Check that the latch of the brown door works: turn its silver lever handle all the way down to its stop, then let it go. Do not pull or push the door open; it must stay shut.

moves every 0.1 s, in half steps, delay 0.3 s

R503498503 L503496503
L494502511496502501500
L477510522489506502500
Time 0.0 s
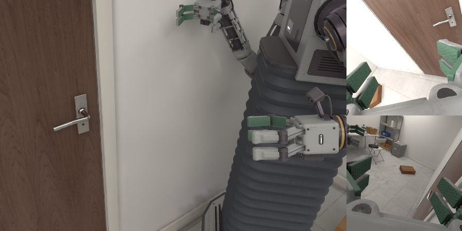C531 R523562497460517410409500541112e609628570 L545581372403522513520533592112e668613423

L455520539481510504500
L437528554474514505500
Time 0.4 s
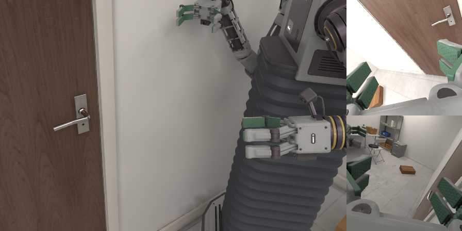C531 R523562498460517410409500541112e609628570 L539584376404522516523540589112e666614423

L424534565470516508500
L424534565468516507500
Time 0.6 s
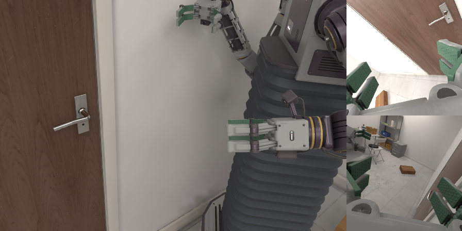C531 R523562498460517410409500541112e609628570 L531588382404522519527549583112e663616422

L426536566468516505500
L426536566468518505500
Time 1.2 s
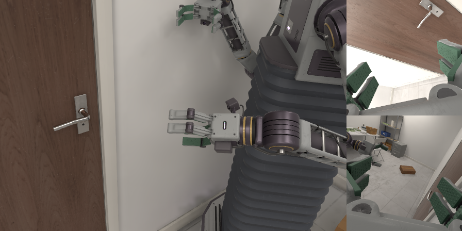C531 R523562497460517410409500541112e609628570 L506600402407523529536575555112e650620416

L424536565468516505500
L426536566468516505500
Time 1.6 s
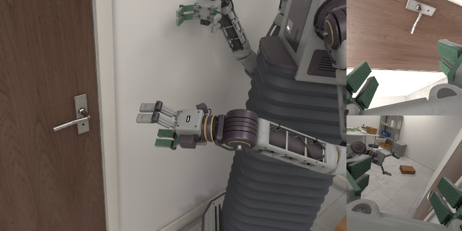C531 R523562497460517410409500541112e609628570 L490608416410526534538587532112e637622411

L425536563470516506500
L425536563468516505500
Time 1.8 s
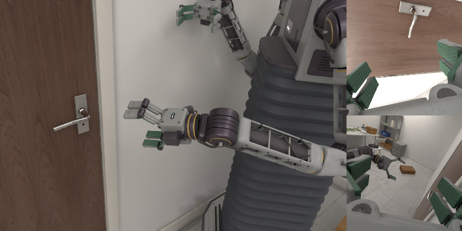C531 R523562497460517410409500541112e609628570 L481613422411528536537591520112e630622409

L423534563468518505500
L423536561468518505500
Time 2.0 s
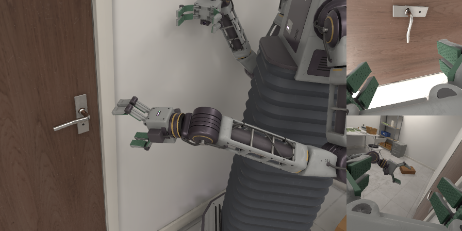C531 R523562497460517410409500541112e609628570 L473617429413530539535593508112e622622407

L422536559468516505500
L422536559470516506500
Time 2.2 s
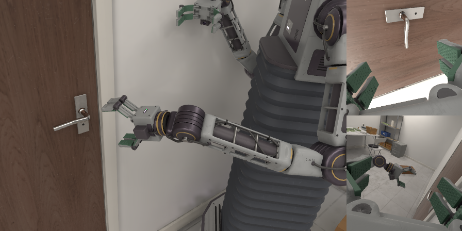C531 R523562497460517410409500541112e609628570 L465621435415533541534594495112e613622407

L436530549474514505500
L456520531483508504500
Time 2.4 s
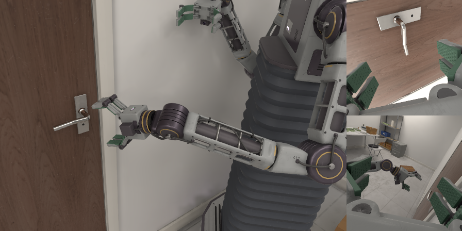C531 R523562497460517410409500541112e609628570 L456625441416536542531593482112e604621407

R504496501 L478508516489504502500
L494498507
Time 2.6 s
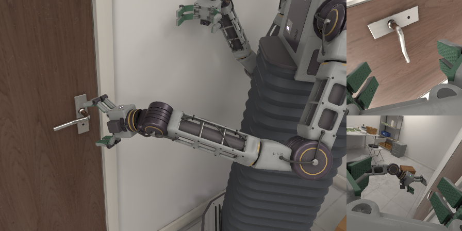C531 R523562498460517410409500541112e609628570 L448629447418538543528592471112e595619409

hold
hold
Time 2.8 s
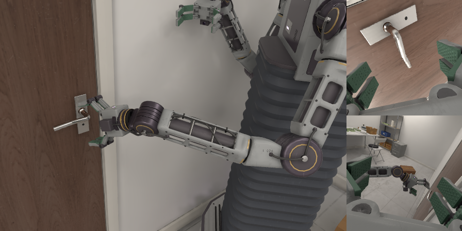C531 R523562498460517410409500541112e609628570 L445631449418539543526591467112e592619410

hold
hold
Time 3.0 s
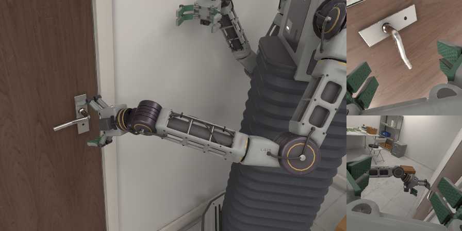C531 R523562497460517410409500541112e609628570 L445631449419540543527590466112e592618410

hold
L503494503
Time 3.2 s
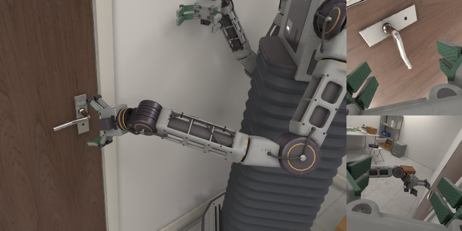C531 R523562497460517410409500541112e609628570 L445631449419540543527590467112e592618410

L505492503
hold
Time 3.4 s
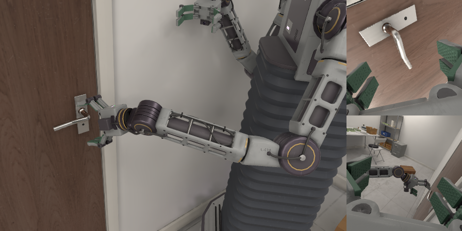C531 R523562497460517410409500541112e609628570 L445631449419540543527590467112e592618410

hold
hold
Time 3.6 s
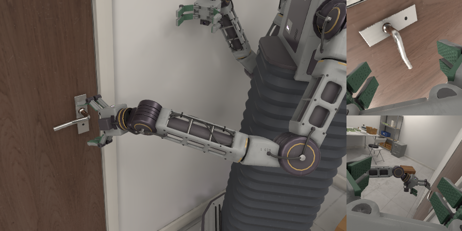C531 R523562497460517410409500541112e609628570 L445630449419540543527590467112e592619410

L483500502500500500460
L464504504500500502460
L443510510500498502460
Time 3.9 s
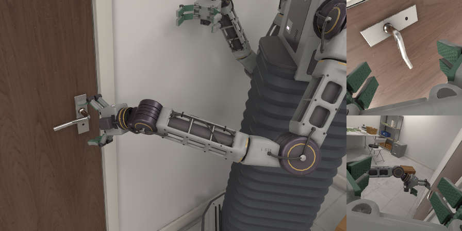C531 R523562497460517410409500541112e609628570 L446630449419540542527590467112e592619410

L431518516500498500460
L433520518500498500468
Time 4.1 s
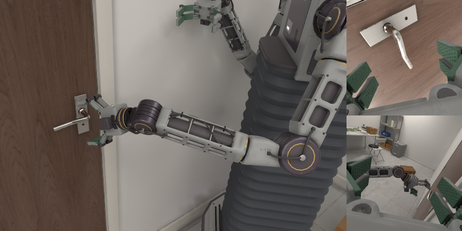C531 R523562497460517410409500541112e609628570 L443631449419540543527590467104e588618411

L447518519
L466512517
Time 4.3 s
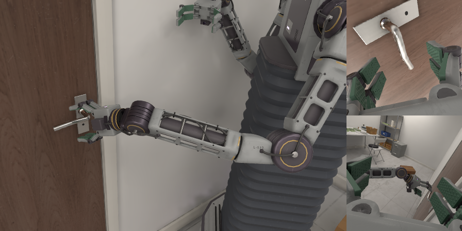C531 R523562497460517410409500541112e609628570 L436633450418539542526591467065e582616415

L483504513
L495500505
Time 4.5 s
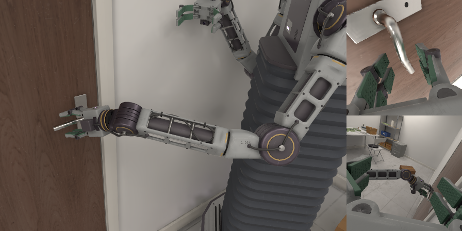C531 R522562497460517410409500541112e609628570 L429635452418539542526591467045e576614418

hold
hold
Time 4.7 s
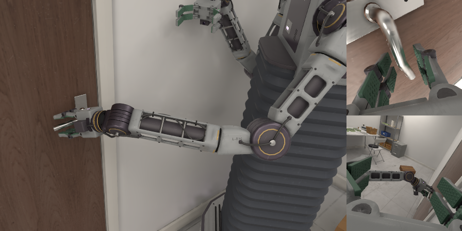C531 R523562497460517410409500541112e609628570 L425637453418539542526591467045e573613420

hold
L503496503500500500460
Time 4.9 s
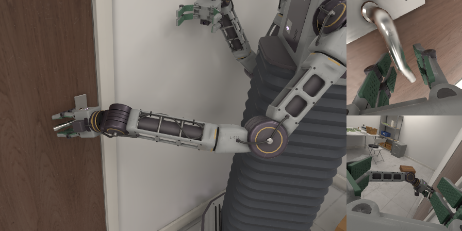C531 R523562497460517410409500541112e609628570 L425637453418539542526591467045e573613420

L503494503500500500460
L503494503500500500460
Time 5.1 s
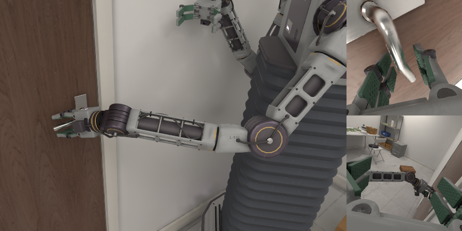C531 R523562497460517410409500541112e609628570 L425637453418539542527591467045e573613420

L502496502500500500465
hold
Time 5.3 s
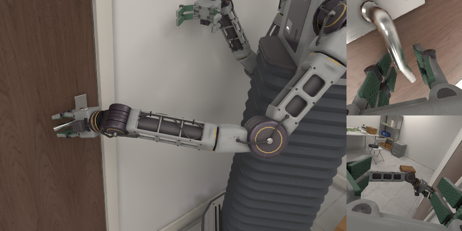C531 R523562497460517410409500541112e609628570 L425637453418539542527591467035e573613420

hold
hold
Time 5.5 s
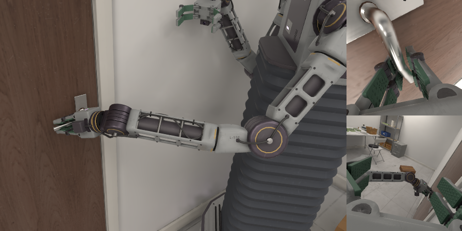C531 R523562497460517410409500541112e609628570 L425638453418540541528590468017e573613420

L502496502502502498500
L503502505508502492500
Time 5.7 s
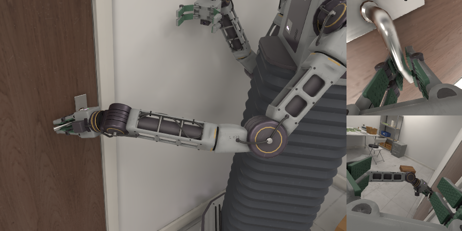C531 R523562497460517410409500541112e609628570 L425638453418540541529590468017e573613420

L503512507516504483500
L505522507522504474500
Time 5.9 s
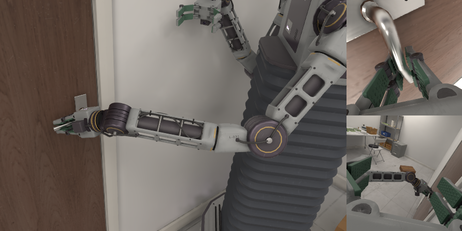C531 R523562497460517410409500541112e609628570 L425637453419541541531590470016e573613420

L506526510525502471500
L508526512525502469500
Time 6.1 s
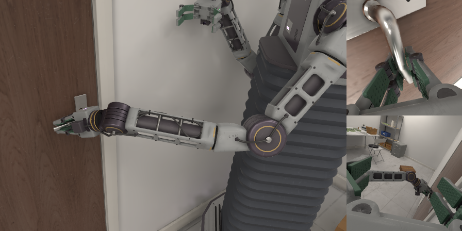C531 R523562497460517410409500541112e609628570 L425639453421544543535590474016e571612421

L510524512525502469500
L511524515525502469500
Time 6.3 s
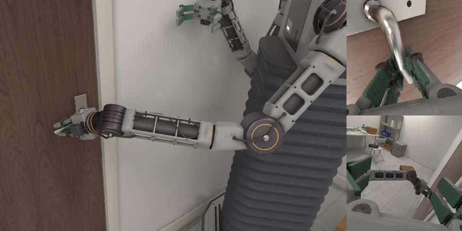C531 R523562497460517410409500541112e609628570 L425641454426548548545588482015e569611421

L513522515528502467500
L515520518525502469500
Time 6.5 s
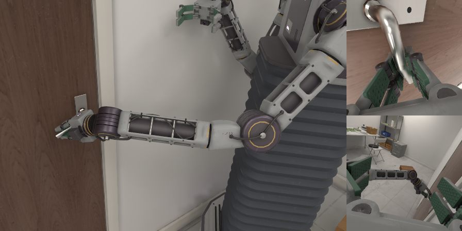C531 R523562497460517410409500541112e609628570 L426644454432551552554583490015e567609422

L515516518522502472500
L515514518520502474500
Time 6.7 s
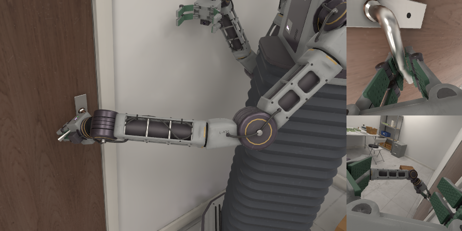C531 R523562497460517410409500541112e609628570 L427646455438553558564577498015e564608423

L511508515516502481500
L510504512511500488500
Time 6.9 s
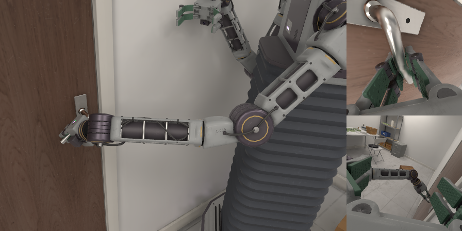C531 R523562497460517410409500541112e609628570 L428648456443554562571570503015e562606424

hold
hold
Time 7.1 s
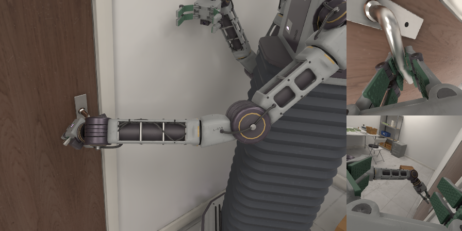C531 R523562497460517410409500541112e609628570 L429650456447554565576565507015e560604425

L505496507498500500500
L501492504492500507500
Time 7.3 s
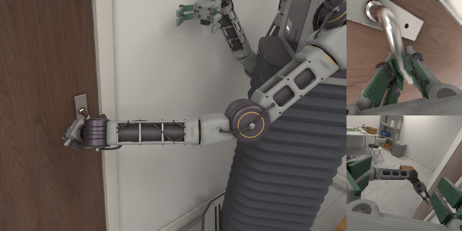C531 R523562497460517410409500541112e609628570 L429650456447553566576565508015e560605425

L496484501482500519500
L492480498476500527500
L492476498475500529500
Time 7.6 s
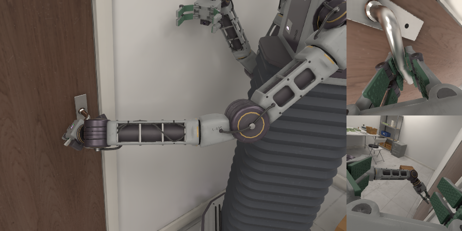C531 R523562497460517410409500541112e609628570 L429650456447553565575566508015e561605425

L492476498475500531500
L494476499473500531500
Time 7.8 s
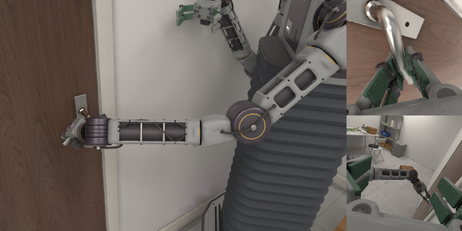C531 R523562497460517410409500541112e609628570 L428648456442553562569572502015e563607424

L496476499475500529500
L498482502481500522500e512506492
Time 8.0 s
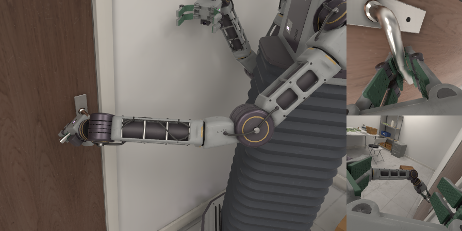C531 R523562497460517410409500541112e609628570 L427646455436552557561579495015e565608423

L499488504488500516500e506502493
L501494504
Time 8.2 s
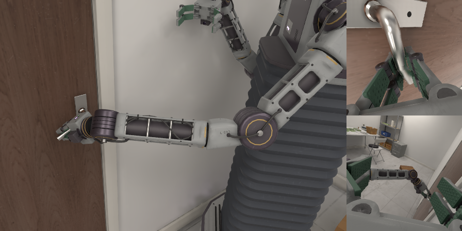C531 R523562497460517410409500541112e609628570 L426643454431550552552585488015e567610422

L501498504497500503500
hold
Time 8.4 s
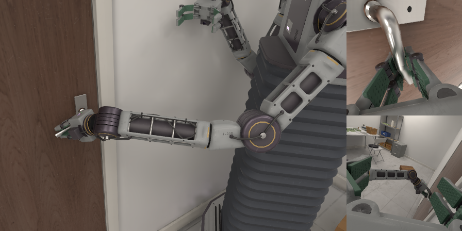C531 R523562497460517410409500541112e609628570 L425641454427548549545587482015e569610421

hold
L501492504492500510540
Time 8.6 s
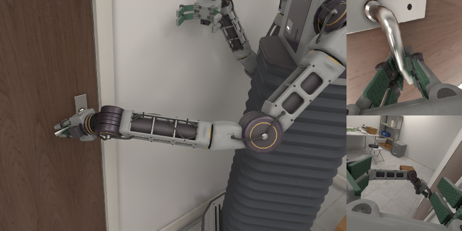C531 R523562497460517410409500541112e609628570 L425641454426547549544588481015e569611421

L502484502484500519540
L509480498484500517540
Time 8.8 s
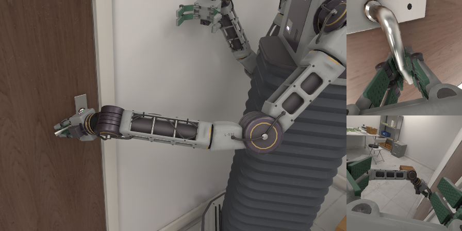C531 R523562497460517410409500541112e609628570 L425641454426547548543588481015e569611421

L521476490492500510540
L540466476494500511540
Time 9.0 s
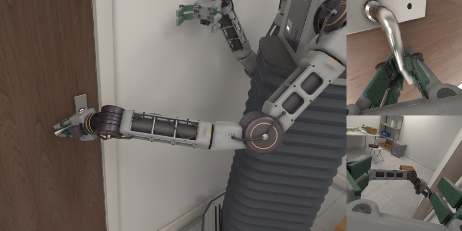C531 R523562497460517410409500541112e609628570 L425640454424545547539589478022e570612420

L561462466491500512540
L581456456491500512532
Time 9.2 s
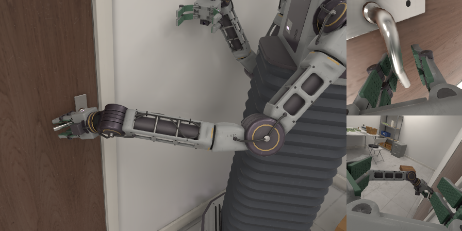C531 R522562498460517410409500541112e609628570 L426638453422543544535590473058e573613419

L591454450494500509500
L594456447
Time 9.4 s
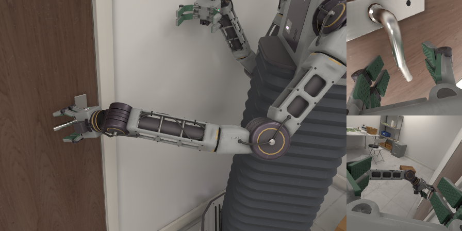C531 R523562497460517410409500541112e609628570 L430635450420542543531590471090e580615414

L589460450
L568468462
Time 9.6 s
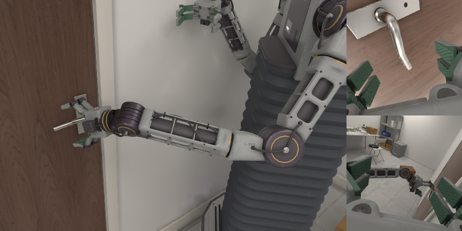C531 R523562497460517410409500541112e609628570 L439631445418540542528591468112e589617408

L544480477
L521490490500500500500
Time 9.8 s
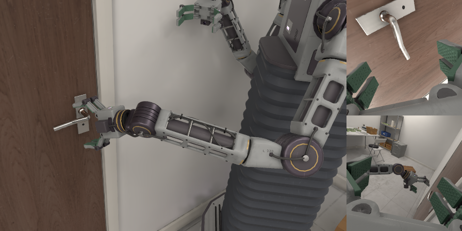C531 R523562497460517410409500541112e609628570 L449626440418539541527591467112e598616402

hold
hold
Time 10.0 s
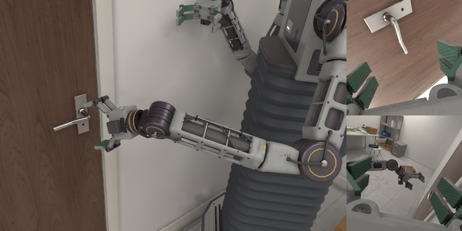C531 R523562497460517410409500541112e609628570 L455624436418539541527591467112e603616399

hold
hold
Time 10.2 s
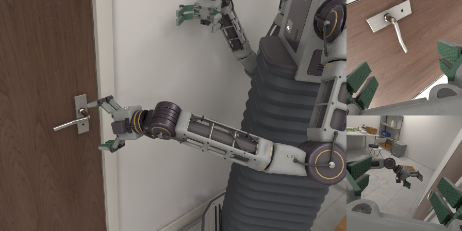C531 R523562497460517410409500541112e609628570 L457623435418539541527591467112e603616399

hold
L504494501
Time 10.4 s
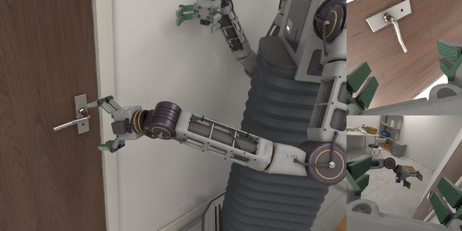C531 R523562497460517410409500541112e609628570 L457623435418539541527591467112e603616399

L506496501
hold
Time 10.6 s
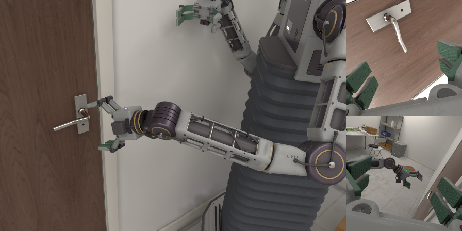C531 R523562497460517410409500541112e609628570 L457623435418539541527591467112e603616399

L503496503
hold
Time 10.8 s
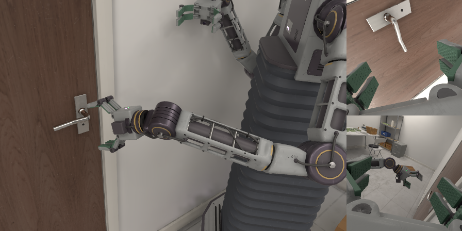C531 R523562497460517410409500541112e609628570 L457623435418539541527591467112e604616399

hold
hold
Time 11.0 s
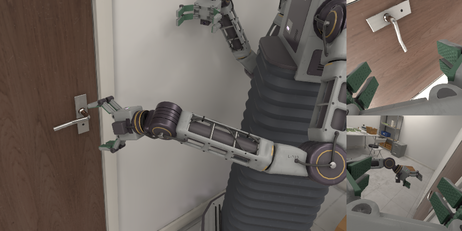C531 R523562497460517410409500541112e609628570 L457623435418539541527591467112e604616399

hold
hold
